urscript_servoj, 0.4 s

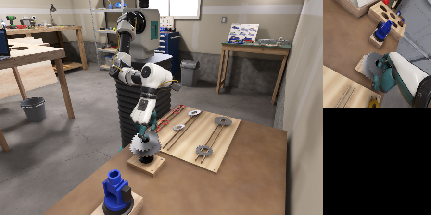R joints 26 44 72 13 -91 75, 445 -621 895, 5 16 -99, 2 -99 -16, 16, tips 16 26 107, 18 69 108, 6 45 63, -10 43 56, -22 42 51. Torso joints 359. Base. Camera 786 -1106 1300, -46 77 -44, 86 51 0
servoj([0.4526, 0.7609, 1.2619, 0.2338, -1.5903, 1.3128])
rq_move(213)
set_thumb([0.016, 0.026, 0.107])
set_index([0.018, 0.069, 0.108])
set_middle([0.006, 0.045, 0.063])
set_ring([-0.010, 0.043, 0.056])
set_little([-0.022, 0.042, 0.051])
set_torso([0.359])
set_base([0.000, 0.000, 0.0000])

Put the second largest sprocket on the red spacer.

servoj([0.4466, 0.7583, 1.2713, 0.2348, -1.5926, 1.3201])
rq_move(252)
set_thumb([0.018, 0.036, 0.103])
set_index([0.019, 0.058, 0.103])
set_little([-0.021, 0.042, 0.051])
set_base([0.000, 0.000, -0.0002])
